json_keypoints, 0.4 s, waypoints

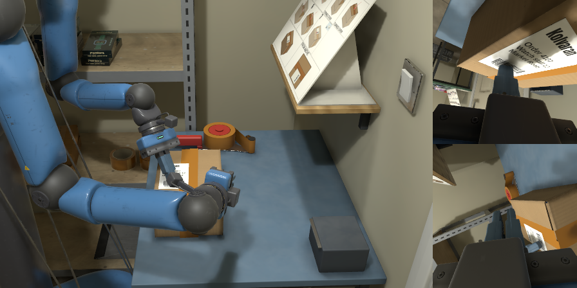R 491 -149 206, 28 90 -34, -18 -30 -94, 9. L 353 -38 133, 36 -51 -78, 82 58 0, 0. Base. Camera 446 -1001 834, 2 85 -53, 100 -2 1
{"right": {"points": [457.2, -257.1, 246.7, 493.6, -145.1, 219.7, 488.5, -153.5, 192.8]}, "left": {"points": [309.9, 23.2, 227.3, 361.1, -31.8, 133.2, 344.7, -43.4, 133.2]}, "base": [0.0, 0.0, 0.000]}

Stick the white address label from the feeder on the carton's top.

{"right": {"points": [457.6, -258.2, 246.0, 497.7, -140.0, 238.6, 485.1, -160.7, 172.7]}, "left": {"points": [311.1, 27.0, 263.0, 382.3, -13.3, 168.4, 324.7, -53.9, 168.6]}, "base": [0.1, 0.0, 0.000]}
